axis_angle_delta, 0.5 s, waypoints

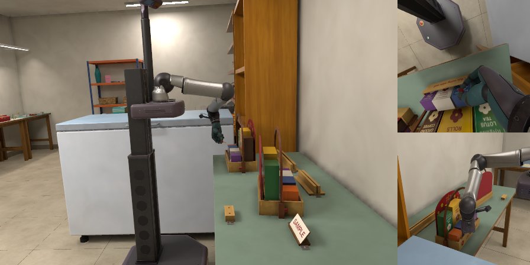R 363 228 144, 48 -77 -43, -30 32 -90, 1, tips 15 36 124, 16 60 125, 7 45 64, -10 42 58, -21 41 52. Base. Camera 387 -1607 523, -9 98 -17, 100 8 -5

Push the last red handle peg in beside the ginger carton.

position: 0.5 1.8 0.0; rotation: 0.13 -0.82 -0.55 1.8; gripper: 0.0; thumb: 0.1 0.7 -0.2; index: 0.0 -0.6 -0.2; middle: 0.0 0.0 0.1; ring: 0.0 -0.1 0.0; little: 0.0 0.0 0.0
